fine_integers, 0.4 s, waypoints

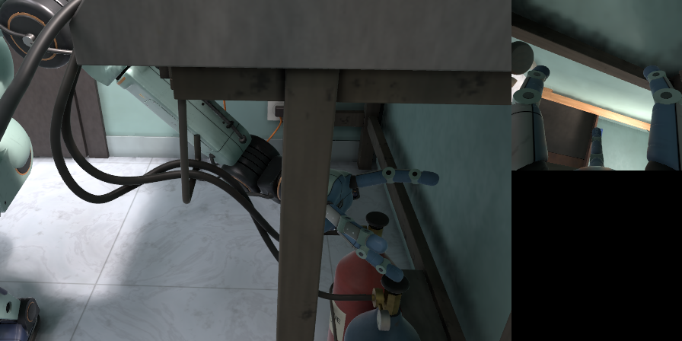R 188 817 489, 60 80 -2, 13 -7 99, 142, tips 0 -82 147, 71 41 147, -71 41 147. Camera 690 651 884, -85 -4 -52, -4 100 0
18782,81725,48948,7815,18744,19242,14210,0,-8205,14672,7084,4085,14668,-7082,4084,14669

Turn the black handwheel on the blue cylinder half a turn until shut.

18936,81673,48801,7934,18704,19109,14210,0,-8252,14663,7071,4074,14675,-7070,4075,14675
